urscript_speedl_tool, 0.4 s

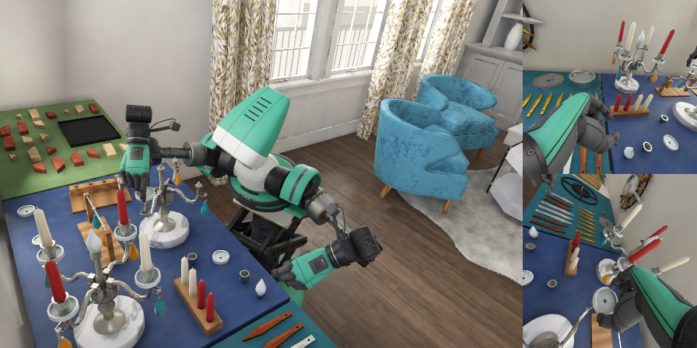R -282 626 871, 0 100 4, 11 4 -99, 33, tips 15 14 124, 16 78 125, 7 45 63, -10 42 56, -22 41 51. L 115 689 665, -49 72 49, 71 0 70, 14, tips 15 -26 124, 16 -68 126, 6 -43 74, -10 -40 66, -21 -39 59. Base. Camera 891, 5 52 85, 100 -9 0

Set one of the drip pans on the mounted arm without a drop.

speedl(in_tool([-0.003, 0.000, 0.005, -0.02, 0.00, 0.00]), a=5) # right
rq_move(209) # right
set_thumb([0.000, 0.000, 0.000]) # right
set_index([0.000, 0.000, 0.000]) # right
set_middle([0.000, 0.000, 0.000]) # right
set_ring([0.000, 0.000, 0.000]) # right
set_little([0.000, 0.000, 0.000]) # right
speedl(in_tool([0.000, 0.000, 0.000, 0.00, 0.00, 0.00]), a=5) # left
rq_move(215) # left
set_thumb([0.000, 0.000, 0.000]) # left
set_index([0.000, 0.000, 0.000]) # left
set_middle([0.000, 0.000, 0.000]) # left
set_ring([0.000, 0.000, 0.000]) # left
set_little([0.000, 0.000, 0.000]) # left
set_base([0.000, 0.000, 0.000])
